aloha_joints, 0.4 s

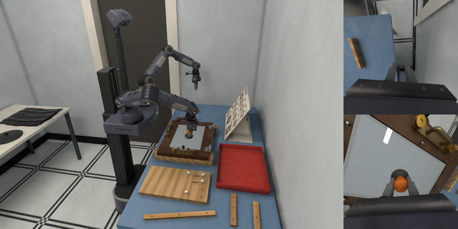R joints 29 56 40 96 -47 56 4, 468 -150 103, -14 26 -96, -47 83 29, 32. L joints 55 39 15 71 -28 59 -41, 413 599 150, 0 0 -100, 16 99 0, 24. Torso joints 594. Base. Camera 695 -1442 907, -23 86 -45, 97 23 -5
[0.957, 0.679, 0.266, 1.238, -0.483, 1.036, -0.723, 0.22, 0.507, 0.970, 0.691, 1.668, -0.812, 0.974, 0.062, 0.29, 0.594, 0.000, 0.000, 0.000]

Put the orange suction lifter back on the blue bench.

[0.957, 0.677, 0.266, 1.239, -0.483, 1.036, -0.724, 0.22, 0.508, 0.957, 0.698, 1.672, -0.800, 0.984, 0.059, 0.18, 0.594, 0.000, 0.000, 0.000]
